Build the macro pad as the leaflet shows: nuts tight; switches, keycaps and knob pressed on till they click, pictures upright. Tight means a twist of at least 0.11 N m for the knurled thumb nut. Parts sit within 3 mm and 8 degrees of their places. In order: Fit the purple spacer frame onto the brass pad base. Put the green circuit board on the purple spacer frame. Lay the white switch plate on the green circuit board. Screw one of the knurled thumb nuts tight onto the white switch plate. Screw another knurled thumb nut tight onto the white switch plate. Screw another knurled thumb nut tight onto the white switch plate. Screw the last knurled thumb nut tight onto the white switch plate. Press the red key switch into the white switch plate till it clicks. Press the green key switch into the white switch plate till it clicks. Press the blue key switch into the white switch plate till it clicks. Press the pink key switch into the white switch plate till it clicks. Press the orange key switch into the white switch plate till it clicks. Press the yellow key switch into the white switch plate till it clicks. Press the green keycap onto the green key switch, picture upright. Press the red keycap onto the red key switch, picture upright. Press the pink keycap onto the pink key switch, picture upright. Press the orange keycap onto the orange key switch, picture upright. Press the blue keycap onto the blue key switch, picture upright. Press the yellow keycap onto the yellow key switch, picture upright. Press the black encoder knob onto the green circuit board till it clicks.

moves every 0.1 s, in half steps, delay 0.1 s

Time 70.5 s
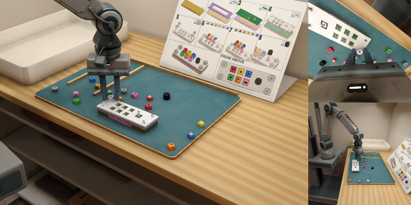C531 R468650509500600500400500492024e400542482

R500500500502372499500
R500500500502372499500
R500500500500372500500
R500500500500372500500
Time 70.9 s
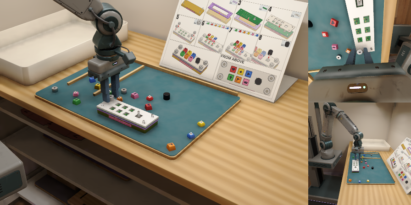C531 R468650509500600500443500418024e401542480

R500500500500380500500
R500500500500422500500
R500500500
hold
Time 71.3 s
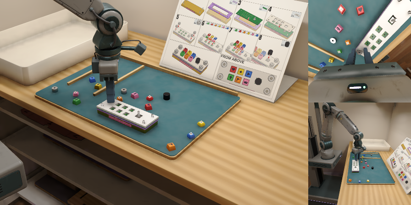C531 R468650509500600500508500400024e402542478

hold
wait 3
R500502500
hold
hold
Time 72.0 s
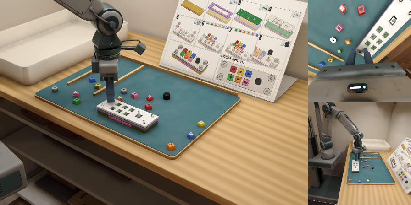C531 R468650509500600500508500400024e402542478

hold
R502500499500548500490
R502500499500598500500
R500500500500626500500
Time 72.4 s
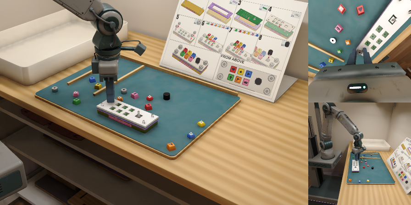C531 R468650509500600500497500400017e402542479

R500500500500628500500
R500500500500628500496
R500500500498628501500
R500500500498628501500
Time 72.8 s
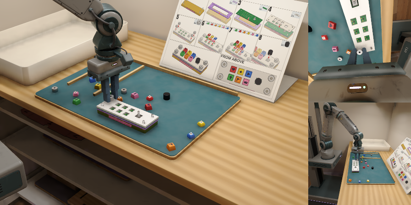C531 R468650509500600501421501439017e401542481

R500500500498628501500
R502500499497628499500
R502500499497628499500
R502500499500628500500
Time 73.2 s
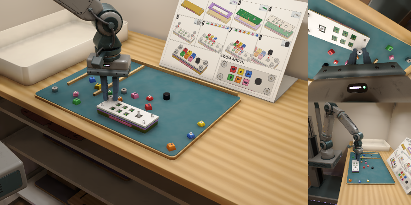C531 R468650509500600500403500524017e400542483

R500500500500628500500
R500500500499628498500
R500500500499626498500
R502500499500626500500
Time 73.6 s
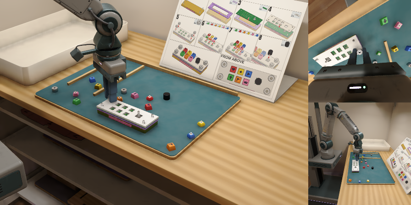C531 R468650509500600500458500591017e399542485

R502500499500628500500
R502500499500628500500
R502500499499628498500
R502500499497628499500
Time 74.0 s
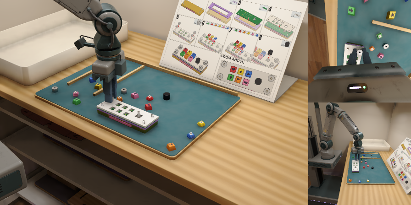C531 R468650509500600500544500590017e398542488

R502500499498628501500
R502498499500628500500
R502498499499628498500
R502498499499628498500
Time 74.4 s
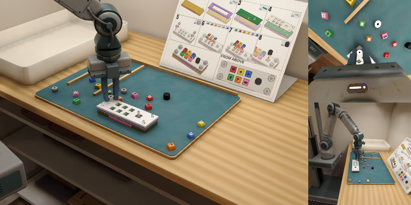C531 R468650509500600500598500521017e398542491

R502498499499628498500
R502498499499628498500
R502498499499620498500e496502509
R502498499500578500500
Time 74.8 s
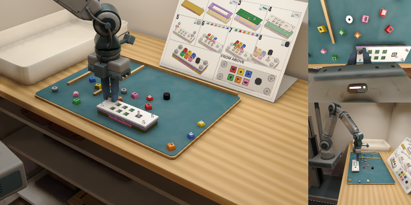C531 R468650509500600500578500437017e396543494

R502498499500532500500
hold
hold
R502498499500450500510
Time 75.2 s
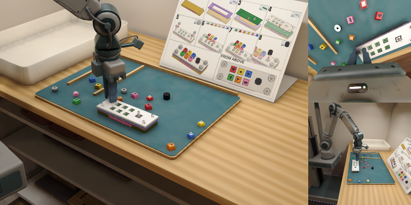C531 R468650509500600501551501414017e396543494

R502498499500400500507
R500500500500374500500
R498500501500374500500
R500500500500374500500
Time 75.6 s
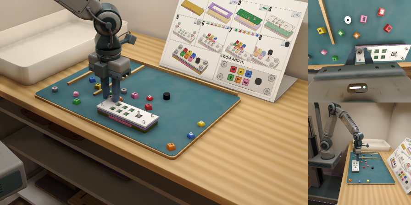C531 R468650509500600500588500453024e397543492

R500500500501374502500
R500500500501374502500
R500500500501374502500
R500500500502374499500
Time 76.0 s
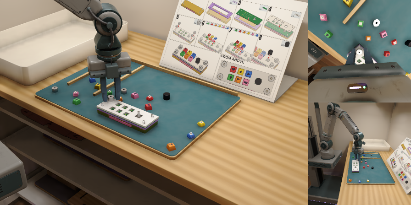C531 R468650509500600500592500538024e398542489

R500500500502374499500
R498500501500374500500
R500500500500374500500
R500500500501376502500
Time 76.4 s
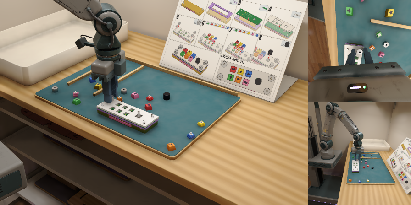C531 R468650509501600500529500596024e398542487

R500500500501376502500
R500500500500374500500
R500500500500374500500
R500500500500374500500
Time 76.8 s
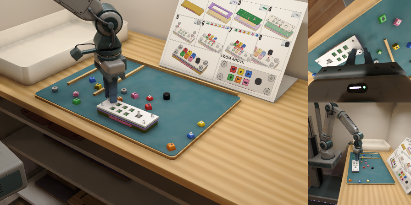C531 R468650509500600500445500583024e400542484

R500500500500374500500
R500500500500374500500
R500500500501374502500
R500500500501374502500
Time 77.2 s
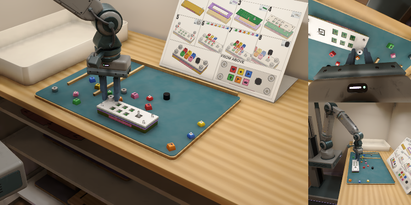C531 R468650509500600500401500510024e400542482

R500500500503382501500
R500500500502424499500
R500500500
R498500501500494500500
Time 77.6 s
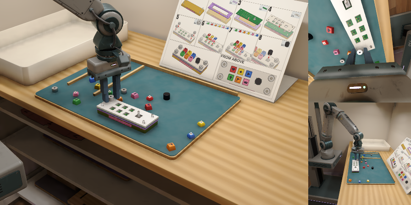C531 R468650509500600500421500439024e401542480

hold
hold
R502500499500550500483
R502500499498598501500
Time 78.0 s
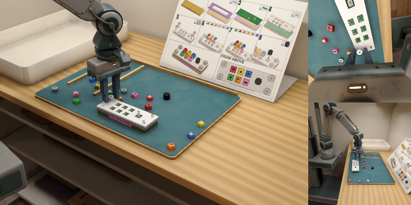C531 R468650509500600500423500437024e401542480

R500500500497624499500
R500500500497624499500
R500500500499624498500
R500500500500626500500
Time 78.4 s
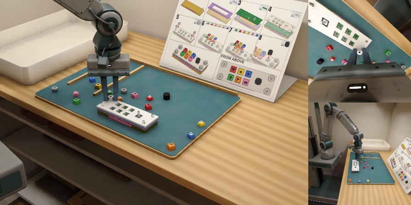C531 R468650509500600500400500507017e400542482

R500500500500626500500
R502500499500624500500
R502500499500624500500
R502500499500626500500
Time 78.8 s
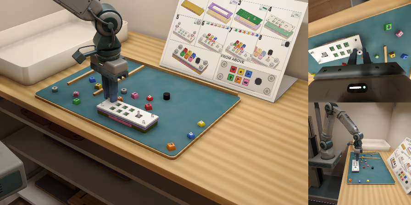C531 R468650509500600500441500581017e399542484

R502500499498626501500
R502500499498626501500
R502500499497626499500
R502500499499626498500
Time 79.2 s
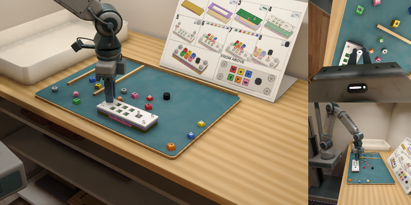C531 R468650509499600500525500597017e399542487

R500500500499626498500
R500500500500620500500
R500500500500596500500
R500500500500568500500
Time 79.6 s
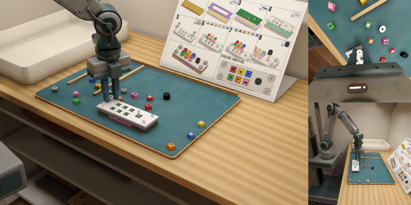C531 R468650509500600500590500544018e398542489

R500500500500536500500
hold
hold
R500500500499500498510
